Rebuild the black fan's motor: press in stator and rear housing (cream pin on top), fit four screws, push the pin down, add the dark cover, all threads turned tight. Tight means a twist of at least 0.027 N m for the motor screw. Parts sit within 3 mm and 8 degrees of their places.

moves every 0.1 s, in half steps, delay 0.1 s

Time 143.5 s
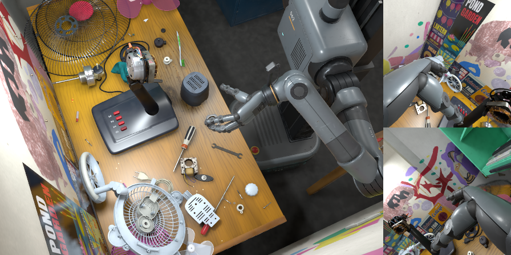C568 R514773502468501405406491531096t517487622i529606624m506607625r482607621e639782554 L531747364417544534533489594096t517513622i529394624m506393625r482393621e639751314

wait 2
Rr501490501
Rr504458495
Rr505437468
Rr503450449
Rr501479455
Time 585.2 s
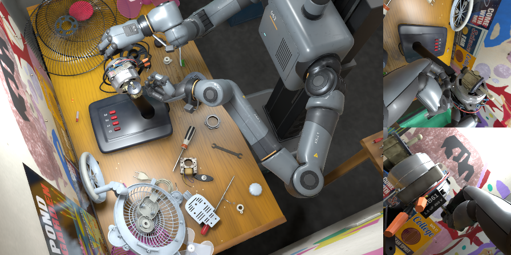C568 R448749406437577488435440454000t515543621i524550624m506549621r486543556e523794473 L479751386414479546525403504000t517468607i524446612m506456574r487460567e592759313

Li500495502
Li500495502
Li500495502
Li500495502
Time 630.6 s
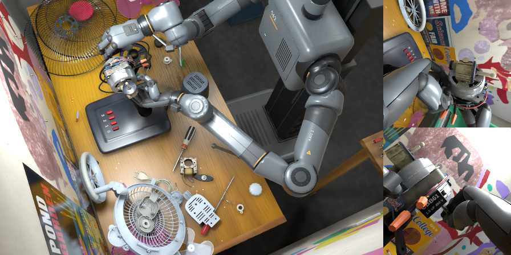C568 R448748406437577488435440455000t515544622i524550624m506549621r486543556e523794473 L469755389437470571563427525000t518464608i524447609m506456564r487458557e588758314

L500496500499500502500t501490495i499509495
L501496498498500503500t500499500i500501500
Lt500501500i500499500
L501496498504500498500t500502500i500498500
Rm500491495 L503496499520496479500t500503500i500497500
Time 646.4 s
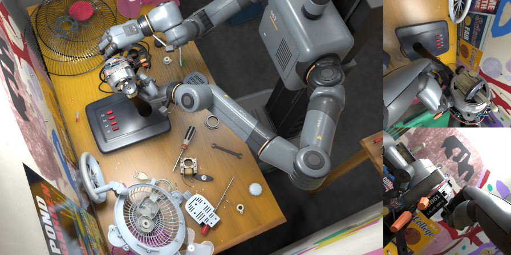C568 R448749406437577488435440455000t515544621i524550624m506549621r486543556e523794473 L469754389422488561516401500000t517466607i525444609m506456575r487460567e587728315

L501498498498504496500t500497501i499505500
Lt500496500i500499500
L502498501t502495497i500506496m500500499r500500499
L502500501497500505500t503487492i499514490m500500497r500500497
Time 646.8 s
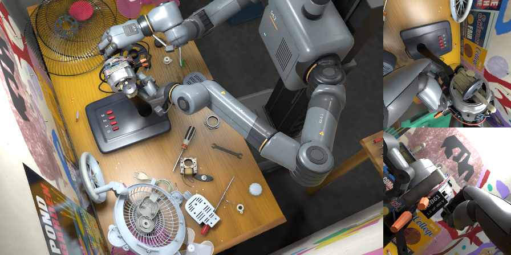C568 R448749406437577488435440455000t515544621i524550624m506549621r486543556e523794473 L469754389424490564514401501000t517463608i525446610m506456575r487460567e587727315

L500502500489500519500t504480487i498521483
L498502499483502532500t504482489i499518486m500500497r500500497
L499502497482502538500t503486492i499514490m500500497r500500497
L499502497482502538500t503485491i499515489m500500497r500500497
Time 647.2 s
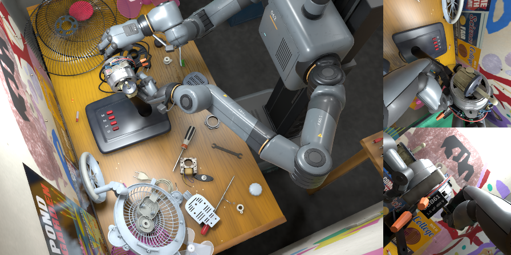C568 R448749406437577488435440455000t515544621i524550624m506549621r486543556e523794473 L469754389426484566529405510000t517463608i524447609m506456571r487460563e587735314

L499502497482502538500t503483490i499517488m500500497r500500497
L498502499482502538500t503481488i498518486m500500497r500500497
L497500498481502540500t503479486i498520484m500500497
L497500498482500534500m500500497r500499498
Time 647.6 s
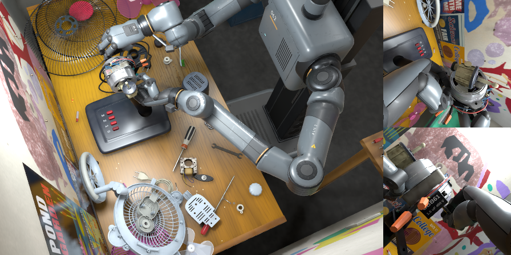C568 R448749406437577488435440455000t515544621i524550624m506549621r486543556e523794473 L469755389433473570554419521000t518464608i524447609m506456567r487460559e588752313

Lm500500497
L498496499496500507500m500499498r500499499
hold
Lr500499499
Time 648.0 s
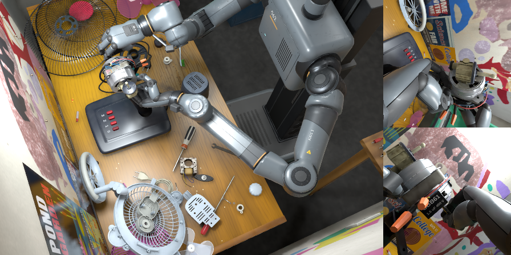C568 R448749406437577488435440455000t515544621i524550624m506549621r486543556e523794473 L469755389437470571563427525000t518464608i524448609m506455564r487459558e588757314

Lt503482489i499516489
L499496497t501493496i500506496
Lt500501500i500499500r500501501
hold
L501496498500500500500t500502500i500497500
